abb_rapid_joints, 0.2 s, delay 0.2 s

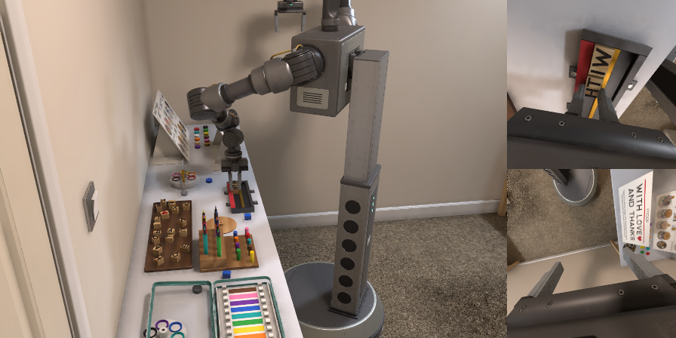R joints 168 45 -130 124 -84 53 -150, 343 -352 1389, 0 0 -100, 84 54 0, 110. L joints 69 14 -119 97 -70 -19 -62, 367 174 815, -11 18 -98, -84 -54 0, 24. Torso joints 875. Base. Camera -449 1698 1706, 39 -82 -42, -90 -43 -1
T_ROB_R: MoveAbsJ [168.1,44.9,-130.1,124.5,-84.1,52.6,-149.7], vmax, fine, tool0;
T_ROB_R: g_MoveTo 110.0;
T_ROB_L: MoveAbsJ [69.1,13.9,-119.1,96.7,-69.6,-18.5,-61.7], vmax, fine, tool0;
T_ROB_L: g_MoveTo 23.7;
Set_torso [875.3];
Set_base [0.0,0.0,0.0];

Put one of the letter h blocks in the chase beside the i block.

T_ROB_L: MoveAbsJ [69.1,13.3,-119.0,95.8,-69.6,-18.2,-62.0], vmax, fine, tool0;
T_ROB_L: g_MoveTo 0.0;
Set_base [0.1,0.0,0.0];
